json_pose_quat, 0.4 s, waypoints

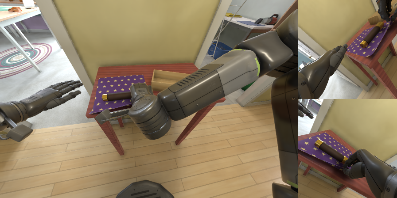R 504 -27 43, 37 1 -93, 93 2 37, 4, tips 15 39 124, 21 52 123, 4 65 125, -13 65 122, -27 67 109. L 523 242 23, 34 -17 -92, -83 40 -39, 29, tips 55 -104 74, 26 -143 97, 5 -153 102, -17 -145 97, -40 -123 85. Base. Head -10 32. Camera 229 -15 367, 64 -15 -75, -17 -98 5
{"right": {"position": [0.504, -0.027, 0.043], "rotation": [0.131, 0.686, 0.703, 0.133], "gripper": 0.004, "thumb": [0.015, 0.039, 0.124], "index": [0.021, 0.052, 0.123], "middle": [0.004, 0.065, 0.125], "ring": [-0.013, 0.065, 0.122], "little": [-0.027, 0.067, 0.109]}, "left": {"position": [0.523, 0.242, 0.023], "rotation": [0.102, -0.520, 0.831, -0.169], "gripper": 0.029, "thumb": [0.055, -0.104, 0.074], "index": [0.026, -0.143, 0.097], "middle": [0.005, -0.153, 0.102], "ring": [-0.017, -0.145, 0.097], "little": [-0.040, -0.123, 0.085]}, "base": [0.000, 0.000, 0.000], "head": [-0.178, 0.556]}

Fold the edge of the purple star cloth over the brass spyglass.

{"right": {"position": [0.530, -0.025, 0.061], "rotation": [0.023, 0.697, 0.716, 0.024], "gripper": 0.000, "thumb": [0.016, 0.044, 0.123], "index": [0.020, 0.047, 0.121], "middle": [0.004, 0.064, 0.125]}, "left": {"index": [0.027, -0.143, 0.097]}}
